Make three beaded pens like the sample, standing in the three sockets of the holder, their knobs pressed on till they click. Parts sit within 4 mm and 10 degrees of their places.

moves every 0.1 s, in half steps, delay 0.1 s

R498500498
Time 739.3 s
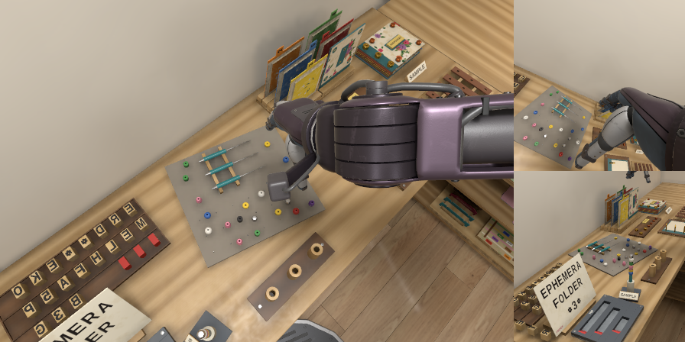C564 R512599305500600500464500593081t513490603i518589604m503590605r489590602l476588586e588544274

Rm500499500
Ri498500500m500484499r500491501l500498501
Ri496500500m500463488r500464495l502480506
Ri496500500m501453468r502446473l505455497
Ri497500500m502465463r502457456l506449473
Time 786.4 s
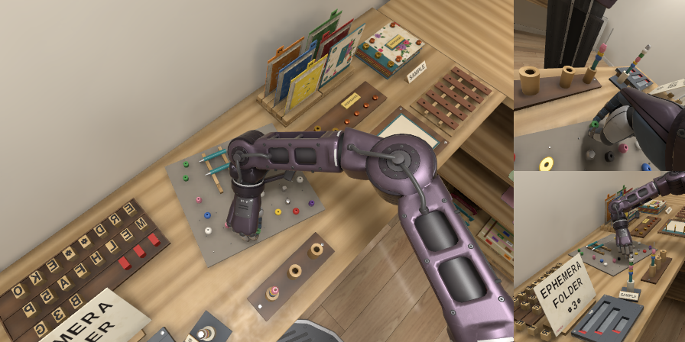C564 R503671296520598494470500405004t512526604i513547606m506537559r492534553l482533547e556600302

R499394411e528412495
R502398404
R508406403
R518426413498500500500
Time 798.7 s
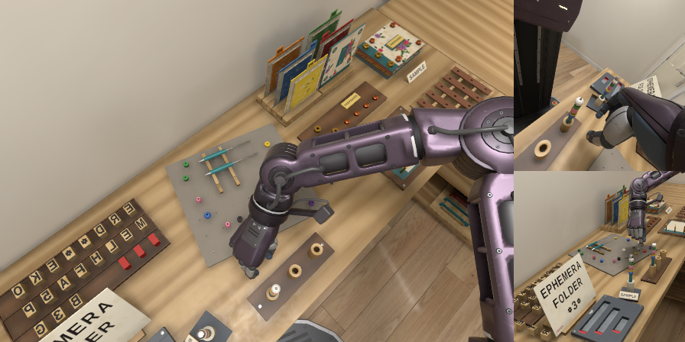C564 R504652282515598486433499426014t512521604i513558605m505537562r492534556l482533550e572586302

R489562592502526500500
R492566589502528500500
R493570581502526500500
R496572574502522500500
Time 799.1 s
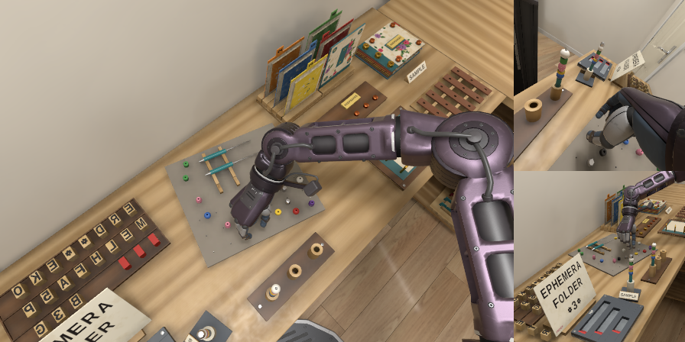C564 R503665300512598483420500440014t512521604i513558605m505537562r492534556l482533550e571596303

R498564551502516500500
R497550527
R498530511502504500500
hold
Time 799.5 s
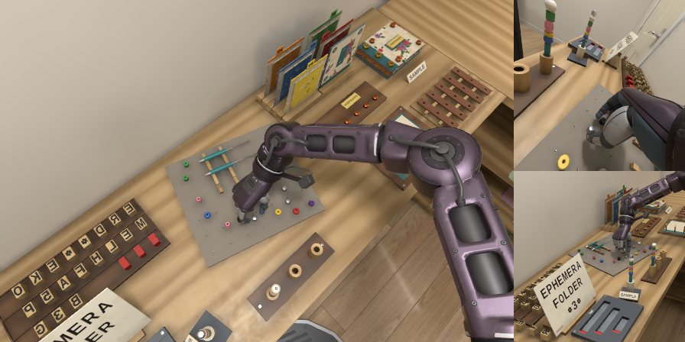C564 R502676308511598482416500446014t512521604i513558605m505537562r492534556l482533550e568604303

hold
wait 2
R499512496
R499524496
R497522496
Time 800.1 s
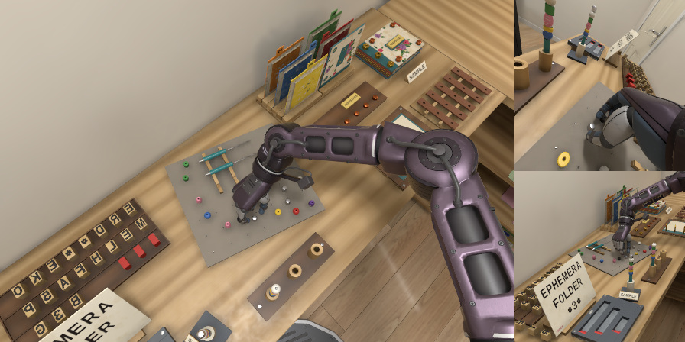C564 R502677308511598483416500446014t512521604i513558605m505537562r492534556l482533550e567606303

R498508498
hold
hold
hold
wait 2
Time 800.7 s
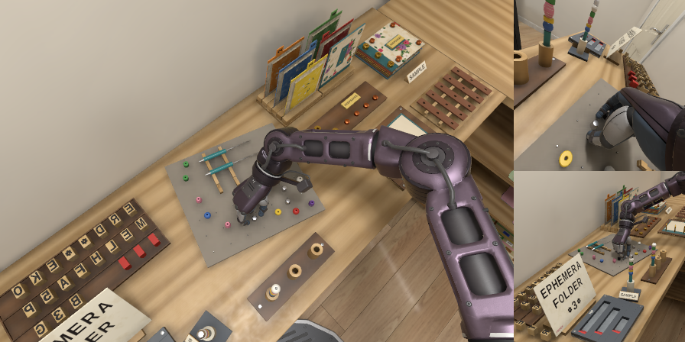C564 R502679308511598483416500446014t512521604i513558605m505537562r492534556l482533550e567607303

hold
Rt501510500i501489500
Rt501504499i501496499r500500499
Rt500504500i500496500r500501500
Rt500504500i500496500
Rt500502501i500497501
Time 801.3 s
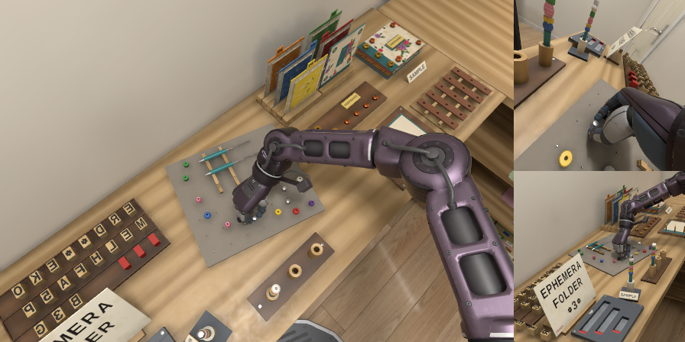C564 R502679308511598483416500446006t513526604i513553605m505537562r492534555l482533550e567607303

Rt500504500i500496500
Rt500503499i500496499
Rt500504498i500495498m500500498r500500498l500500498
R501488496t500506498i501493498m500500497
